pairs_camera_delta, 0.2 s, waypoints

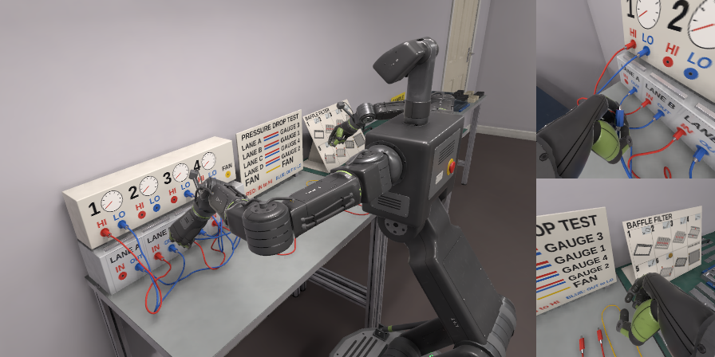R 268 -141 1586, -52 82 25, -7 -33 94, 4, tips 17 33 107, 18 61 108, 6 43 74, -10 40 66, -22 39 59. L -244 183 1093, -3 60 80, 84 -41 34, 0, tips 18 -42 105, 20 -52 107, 6 -45 63, -10 -43 56, -22 -42 51. Base. Camera 738, -6 -91 -42

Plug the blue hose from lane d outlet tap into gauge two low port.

R: position x=+0 y=+0 z=+0 rotation rx=-0.1 ry=+0.0 rz=+0.0 grip=+1 thumb thumb_x=+0 thumb_y=+0 thumb_z=+0 index index_x=+0 index_y=+0 index_z=+0 middle middle_x=+0 middle_y=+0 middle_z=+0 ring ring_x=+0 ring_y=+0 ring_z=+0 little little_x=+0 little_y=+0 little_z=+0 | L: position x=+21 y=+24 z=-12 rotation rx=-0.1 ry=+9.7 rz=+5.9 thumb thumb_x=+1 thumb_y=-5 thumb_z=-3 index index_x=+0 index_y=+6 index_z=-4 middle middle_x=+0 middle_y=+0 middle_z=+0 ring ring_x=+0 ring_y=+0 ring_z=+0 little little_x=+0 little_y=+0 little_z=+0 | base forward=+0 left=+0 turn_left=+0.0
